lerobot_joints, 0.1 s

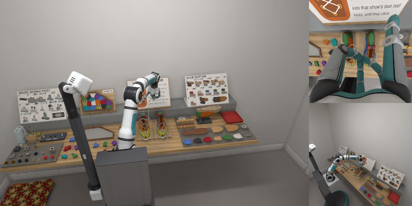R joints 25 25 78 12 60 116, 680 -231 314, 33 5 -94, -77 -56 -30, 0, tips 0 -7 132, 95 -31 143, 5 6 133, -6 7 133, -89 -29 145. Torso joints 693. Base. Camera -838 -131 1203, 85 -6 -53, -10 -99 -5
{"j1.pos": 24.5, "j2.pos": 25.5, "j3.pos": 78.4, "j4.pos": 12.3, "j5.pos": 60.2, "j6.pos": 116.3, "grip.pos": 0, "thumb_x.pos": 0.0, "thumb_y.pos": -6.7, "thumb_z.pos": 131.5, "index_x.pos": 94.6, "index_y.pos": -30.8, "index_z.pos": 143.4, "middle_x.pos": 5.1, "middle_y.pos": 5.9, "middle_z.pos": 132.7, "ring_x.pos": -5.6, "ring_y.pos": 7.1, "ring_z.pos": 133.0, "little_x.pos": -89.4, "little_y.pos": -29.0, "little_z.pos": 144.7, "t1.pos": 692.5, "forward.pos": 0.0, "left.pos": 0.0, "turn_left.pos": 0.0}

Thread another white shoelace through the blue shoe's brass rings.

{"j1.pos": 28.3, "j2.pos": 30.8, "j3.pos": 79.5, "j4.pos": 25.1, "j5.pos": 55.3, "j6.pos": 94.4, "grip.pos": 0, "thumb_x.pos": -1.0, "thumb_y.pos": -3.2, "thumb_z.pos": 129.0, "index_x.pos": 99.3, "index_y.pos": -32.0, "index_z.pos": 140.0, "middle_x.pos": 3.9, "middle_y.pos": 5.7, "middle_z.pos": 132.2, "ring_x.pos": -1.1, "ring_y.pos": 0.9, "ring_z.pos": 126.5, "little_x.pos": -90.3, "little_y.pos": -29.0, "little_z.pos": 144.7, "t1.pos": 692.5, "forward.pos": 0.0, "left.pos": 0.1, "turn_left.pos": 0.0}
